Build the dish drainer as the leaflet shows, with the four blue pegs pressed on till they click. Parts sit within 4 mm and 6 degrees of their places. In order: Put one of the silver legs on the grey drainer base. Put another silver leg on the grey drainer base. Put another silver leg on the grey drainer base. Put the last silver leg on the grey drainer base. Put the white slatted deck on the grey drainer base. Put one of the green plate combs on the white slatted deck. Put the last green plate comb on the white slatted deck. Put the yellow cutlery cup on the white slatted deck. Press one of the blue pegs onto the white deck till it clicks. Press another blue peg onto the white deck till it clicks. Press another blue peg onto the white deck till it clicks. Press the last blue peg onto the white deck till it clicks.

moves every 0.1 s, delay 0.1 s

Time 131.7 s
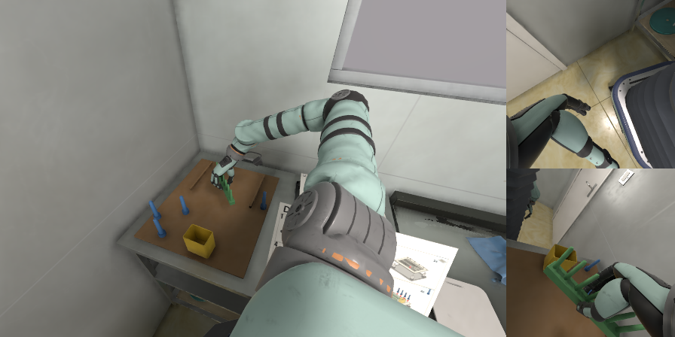C541 R477626375500600500407500464014t513525604i518551605m503551605e552546355 L445740183569573504573432489080t513510603i518411604m503410605e464629165 E441540

R501490501500517501500
R501490501500518501500
R501490501500518500500
R501490502500518500500
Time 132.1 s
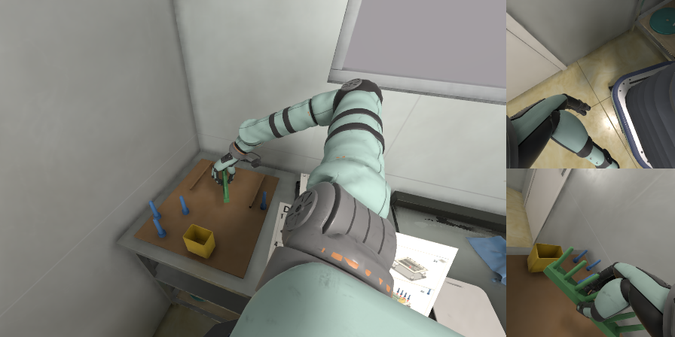C541 R477623376500600500401500488014t513525604i518551605m503551605e555541353 L445740183569573504573432489080t513510603i518411604m503410605e464629165 E441540

R501490502500518500500
R501491502500518500500
R501491502500518500500
R502490503500518500500
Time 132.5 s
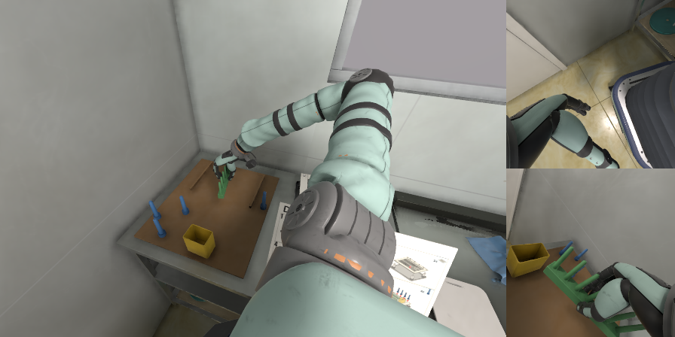C540 R478619378500600500402500519014t513525604i518551605m503551605e557535351 L445740183569573504573432489080t513510603i518411604m503410605e464629165 E441540

R502491503500518500500
R502491503500518500500
R502491504500518500500
R502492504500519500500
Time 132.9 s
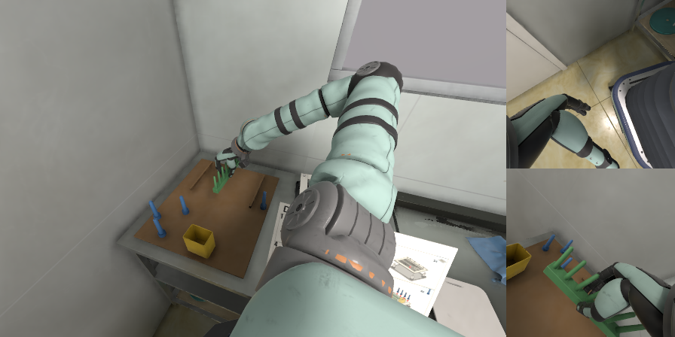C540 R479616380500600500411500545014t513525604i518551605m503551605e558532349 L445740183569573504573432489080t513510603i518411604m503410605e464629165 E441540

R502492504500519500500
R502492505500518500500
R502492505500518500500
R502492504500518500500
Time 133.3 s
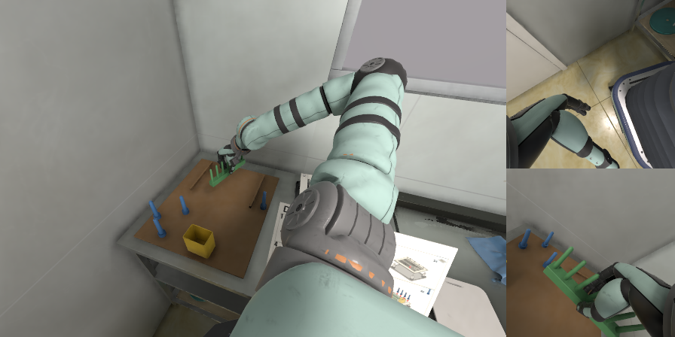C540 R480613382499600500427500568014t513525604i518551605m503551605e558531349 L445740183569573504573432489080t513510603i518411604m503410605e464629165 E441540

R502493505500518500500
R503494506500519500500
R504493507501518500500
R504493509501518500500
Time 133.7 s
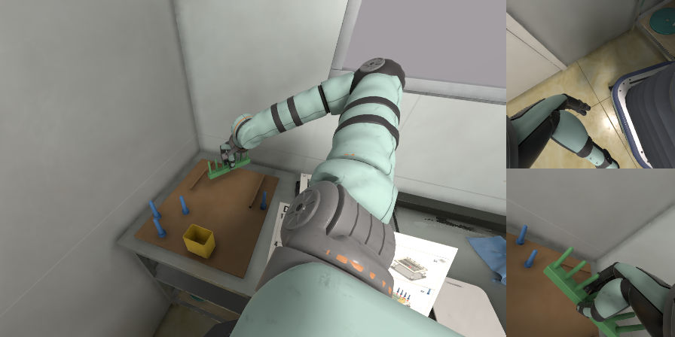C540 R481611385499600500449500586014t513525604i518551605m503551605e557532349 L445740183569573504573432489080t513510603i518411604m503410605e464629165 E441540

R507493514500516499500
R509494517500513499500
R505496511500508500500
hold
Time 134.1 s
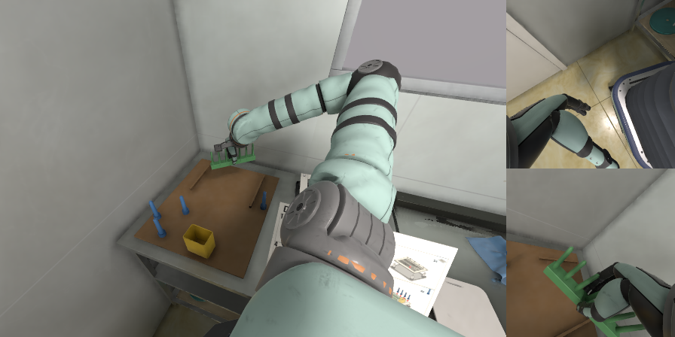C540 R484609391500600500468500595014t513525604i518551605m503551605e557533350 L445740183569573504573432489080t513510603i518411604m503410605e464629165 E441540

R500498499
hold
R500498499 B500500499
B499502492
B498505480
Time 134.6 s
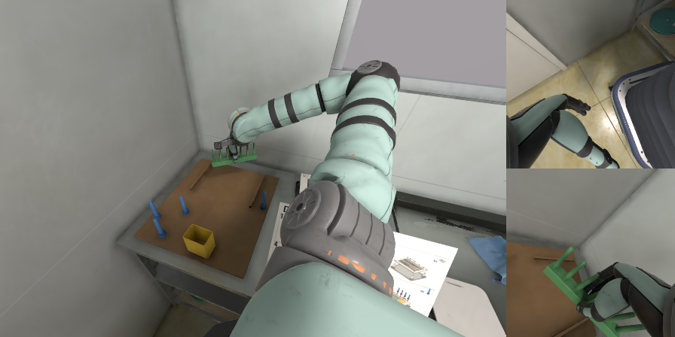C541 R485609392499600500470500595014t513525604i518551605m503551605e557533350 L445740183569573504573432489080t513510603i518411604m503410605e464629164 E441540

B498507466
B497510453
B496513442
B495514435
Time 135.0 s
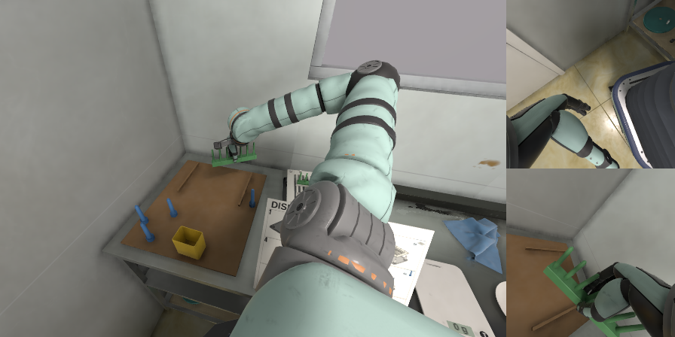C541 R484609392499600500470500595014t513525604i518551605m503551605e559533347 L445740183569573504573432490080t513510603i518411604m503410605e462629164 E441540

B495515430
B495516429
B495516431
B496514436
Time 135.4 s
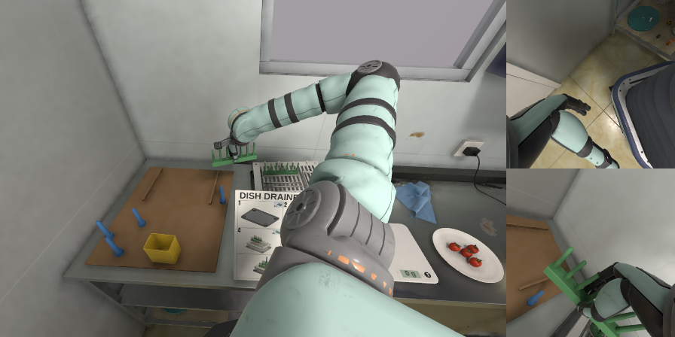C540 R484609392499600500470500595014t513525604i518551605m503551605e559533348 L445740183569573504573432489080t513510603i518411604m503410605e462629165 E441540

B497512444
B497510455
B497507467
B498504482
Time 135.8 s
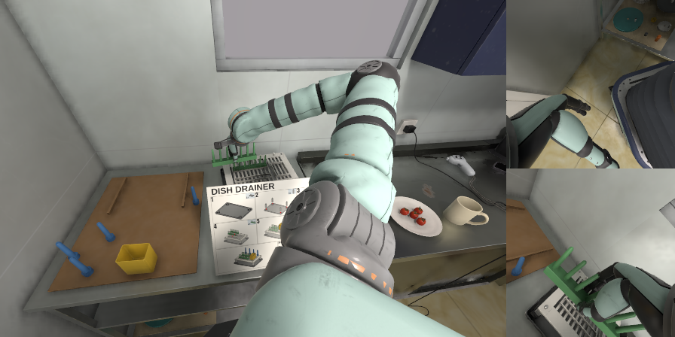C540 R485609392499600500470500595014t513525604i518551605m503551605e558533350 L445740183569572505572432489080t513510603i518411604m503410605e464629165 E441540

hold
hold
hold
hold
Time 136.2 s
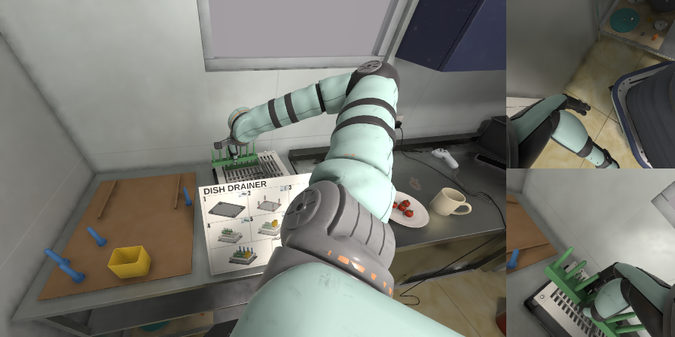C540 R485609392499600500470500595014t513525604i518551605m503551605e556533350 L445740183569573504573432489080t513510603i518411604m503410605e464629165 E441540

hold
hold
hold
hold
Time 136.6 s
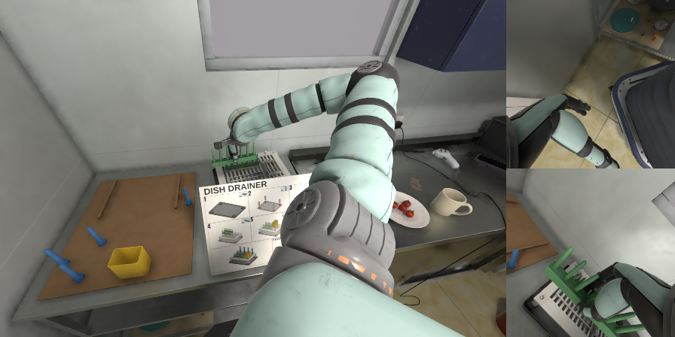C540 R485609392499600500470500595014t513525604i518551605m503551605e556533350 L445740183569573504573432489080t513510603i518411604m503410605e464629165 E441540

hold
R503507506
R506517513
R509526519
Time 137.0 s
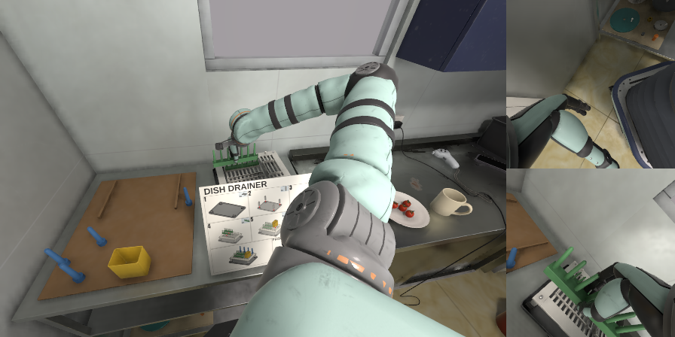C540 R486612394499600500470500595014t513525604i518551605m503551605e556533351 L445740183569573505573432489080t513510603i518411604m503410605e464629165 E441540

R511533524500501500500
R513537528500501501500
R514538528500501501500
R512537525
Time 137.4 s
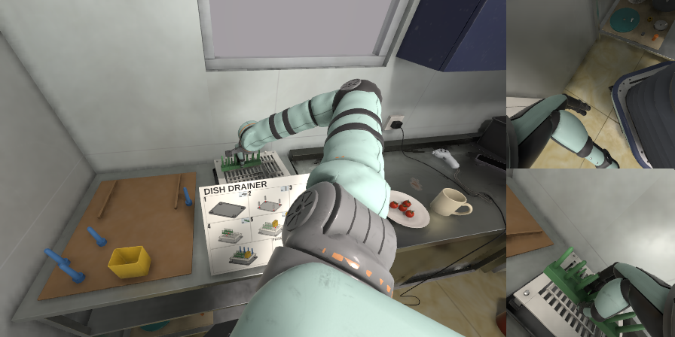C541 R491627405499600499471501596014t513525604i518551605m503551605e554542354 L445740183569573504573432489080t513510603i518411604m503410605e464629165 E441540

R510535520
R506529512
R502521505
R500511501
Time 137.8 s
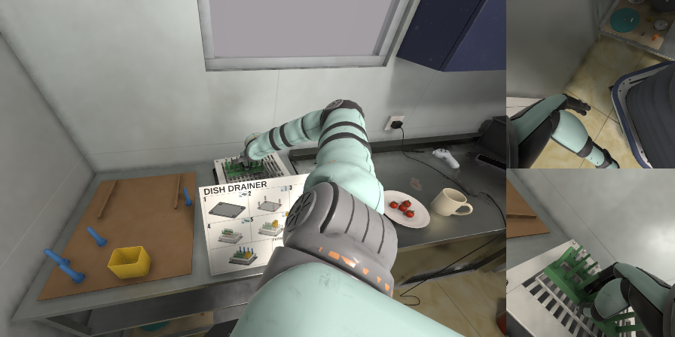C541 R494643413499600498471501596014t513525604i518551605m503551605e550555356 L445740183569573504573432489080t513510603i518411604m503410605e464629164 E441540

hold
hold
hold
R501500499
R501503498501501500500
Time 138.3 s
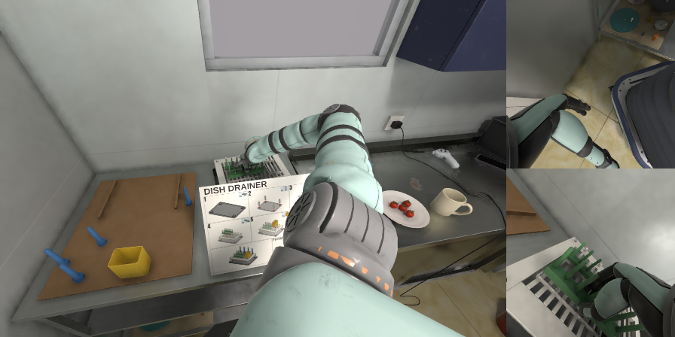C540 R494644413498600499471501596014t513525604i518551605m503551605e550556356 L445740183569573504573432489080t513510603i518411604m503410605e464629165 E441540

R500505498
R500506499
R500506499
R500506499
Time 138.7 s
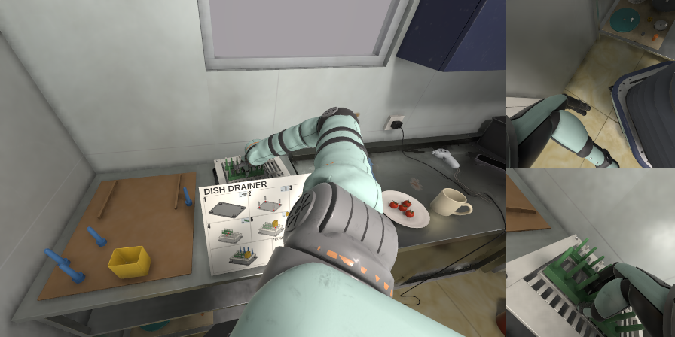C541 R495648413498600500472500596014t513525604i518551605m503551605e550559356 L445740183569573504573432489080t513510603i518411604m503410605e464629165 E441540

hold
R500500499
hold
hold
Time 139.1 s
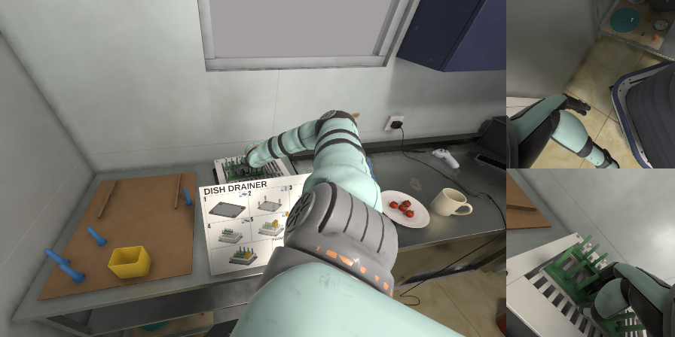C540 R495649413498600500472500596014t513525604i518551605m503551605e549560357 L445740183569573504573432489080t513510603i518411604m503410605e464629165 E441540

Rt500505499i499496499m500498500
Rt500501500i500499500m500499500
Rt500499500i500501500m500501500
Rt500499500i500502500m500502500
Rt500498500i500503500m500503500
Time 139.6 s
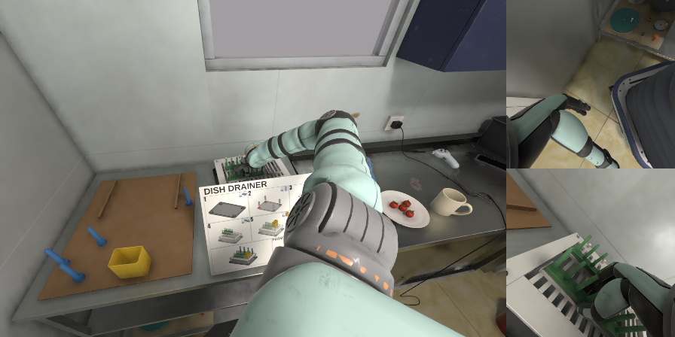C540 R495649413498600500472500596016t513523605i518552606m503552605e549560357 L445740183569573504573432489080t513510603i518411604m503410605e464629165 E441540

Rt500498500i500503500m500504500
Rt500492500i500510500m500511501
Rt500492500i500511500m500514500
Ri500508500m500509500
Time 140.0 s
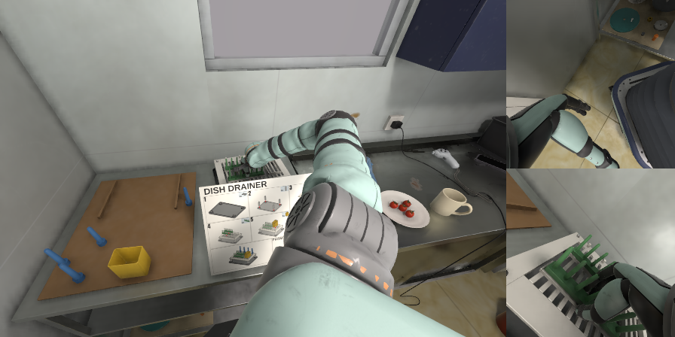C541 R495649413498600500472500596032t513517605i518561606m503562605e549560356 L445740183569573504573432489080t513510603i518411604m503410605e464629165 E441540

Rm500503500
hold
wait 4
R500497499
hold
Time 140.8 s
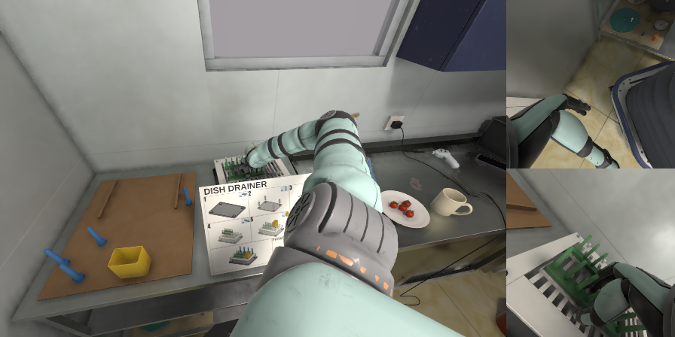C541 R495649413498600500472500596038t512514605i518564606m503565605e549560356 L445740183569573504573432489080t513510603i518411604m503410605e464629164 E441540

hold
hold
R499487498
R499474498t500498500i500502500m500502500
R498462498t500492500i500508500m500507500
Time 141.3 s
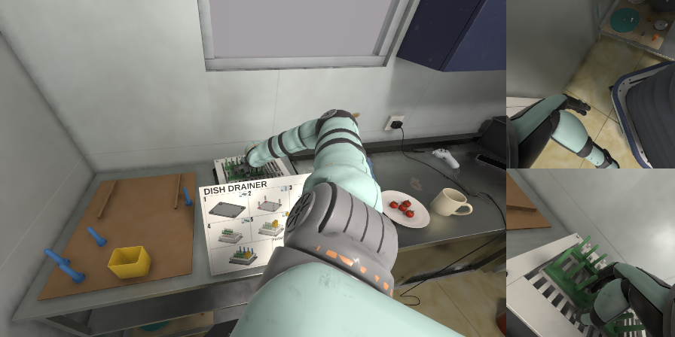C541 R495646413498600500472500596038t512514605i518564606m503565605e551556356 L445740183569573504573432489080t513510603i518411604m503410605e464629164 E441540

R494455496t500487500i500513500m500513500
R486454493t500484500i500516500m500516500
R476456489500501499500t500487500i500513500m500513500
R466464485500501497500
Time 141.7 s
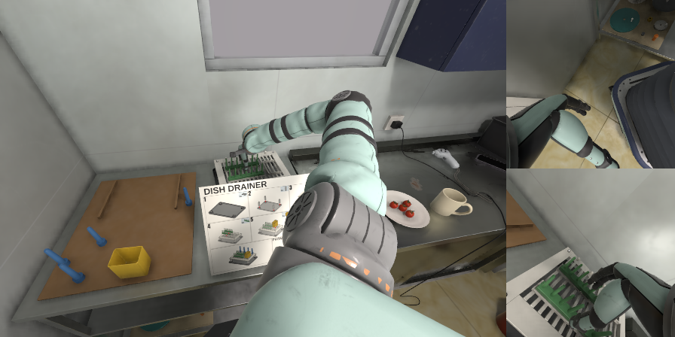C540 R490627411498600500473499596068t512499605i518580606m503580606e552545355 L445740183569573504573432489080t513510603i518411604m503410605e464629165 E441540

R459474482500501496500
R454485479501501496500
R452492478501502496500e467518511
R452496478501502496500
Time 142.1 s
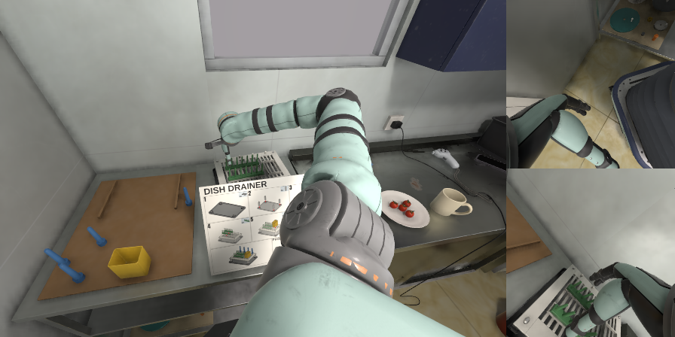C540 R472618403504600501475500597077t512494605i518585606m503584605e541551359 L445740183569573504573432489080t513510603i518411604m503410605e464629165 E441540

R452497477501502496500
R453498474501502496500
R455499471501501496500
R458499468501501496500
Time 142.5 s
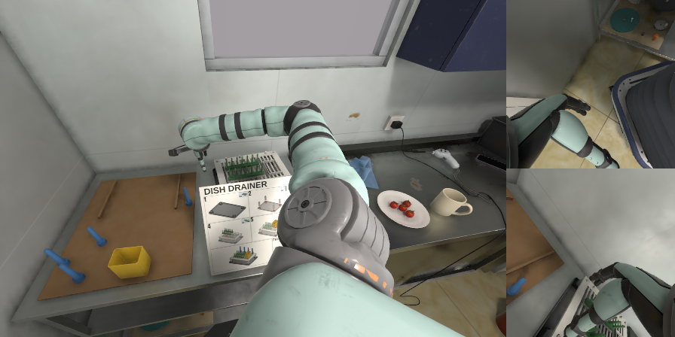C541 R451617393510599502478501598077t512494605i518585606m503584605e523559361 L445740183569573504572432489080t513510603i518411604m503410605e464629164 E441540

R460498466501502496500
R463498463501502496500
R465498460501501496500
R468498457501501496500
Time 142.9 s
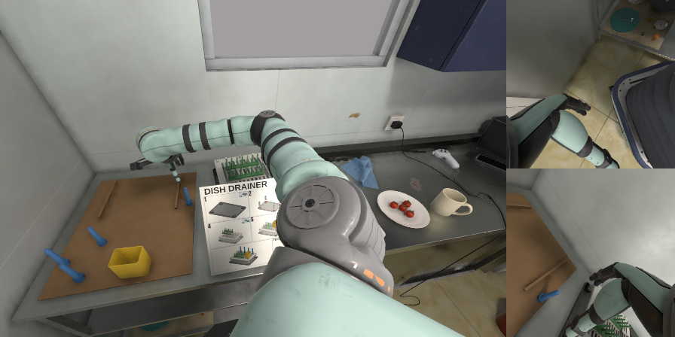C540 R434618378517599502480501598077t512494605i518585606m503584605e503564358 L445740183569572504572432489080t513510603i518411604m503410605e465629165 E441540

R472498456501502496500
R475499454501502496500
R477498452501501496500
R479498451501501496500
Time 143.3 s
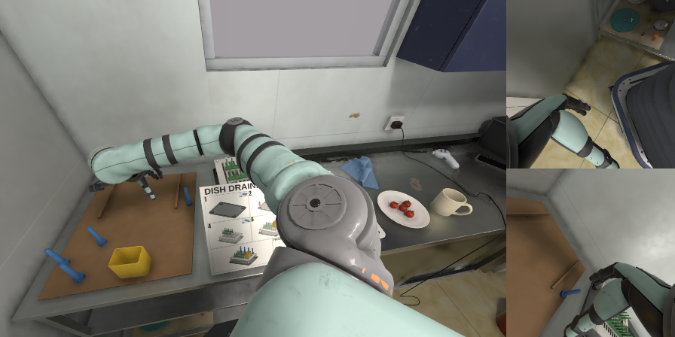C540 R421618358523597504483500599077t512494605i518585606m503584605e485565351 L445740183569572504572432489080t513510603i518411604m503410605e465629165 E441540

R481500452501502496500
R482504452501502496500
R483511453500502496500e463495468
R485521458500502496500e468501466
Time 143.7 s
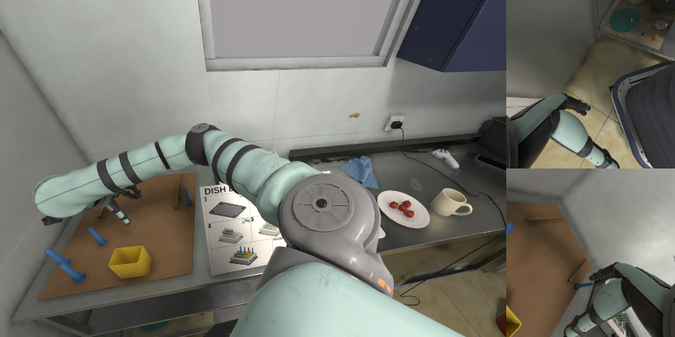C540 R413619337529595505485500599077t512494605i518585606m503584605e469562339 L445740183569572504572432489080t513510603i518411604m503410605e465629165 E441540

R487530465500501497500
R491537476500500498500
R496539486
R499532493
